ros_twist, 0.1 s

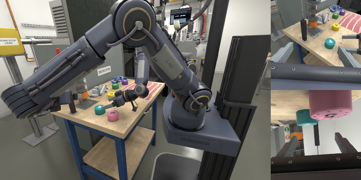R 494 119 905, 91 14 -39, -15 99 -1, 92. L 558 331 1033, 43 -81 -39, -88 -47 0, 110. Base. Camera 121 686 1247, 30 -88 -37, -95 -31 -3

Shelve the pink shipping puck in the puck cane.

right_twist: {linear: {x: -0.137, y: 0.064, z: -0.042}, angular: {x: 0.00, y: 0.00, z: 0.31}}
right_gripper: {position: 0.093}
left_twist: {linear: {x: 0.000, y: 0.000, z: 0.000}, angular: {x: 0.00, y: 0.00, z: 0.00}}
left_gripper: {position: 0.110}
cmd_vel: {linear: {x: 0.000, y: 0.000}, angular: {z: 0.00}}
